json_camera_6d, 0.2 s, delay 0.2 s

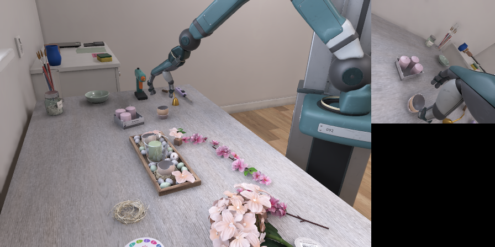R -94 -119 1072, 0 91 42, -89 -19 41, 66, tips 15 6 124, 21 87 125, 4 87 125. Camera 451, 0 -91 -42
{"arm": {"position": [-0.094, -0.119, 1.072], "rotation": [-0.449, 0.374, -0.811, -0.893, -0.191, 0.407], "gripper": 0.066, "thumb": [0.015, 0.006, 0.124], "index": [0.021, 0.087, 0.125], "middle": [0.004, 0.087, 0.125]}}

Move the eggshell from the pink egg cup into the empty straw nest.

{"arm": {"position": [-0.094, -0.110, 1.076], "rotation": [-0.449, 0.373, -0.812, -0.894, -0.193, 0.405], "gripper": 0.066, "thumb": [0.015, 0.007, 0.124], "index": [0.021, 0.087, 0.125], "middle": [0.004, 0.088, 0.125]}}
